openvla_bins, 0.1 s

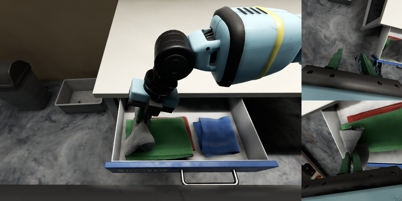R -25 52 405, -31 65 70, 95 19 25, 8. L -339 -13 262, 0 41 91, 100 1 0, 49. Base. Head 0 56. Camera 1199, 0 -56 -83

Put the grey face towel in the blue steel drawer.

135 130 130 129 125 131 12 128 128 128 128 128 128 115 128 128 128 128 128
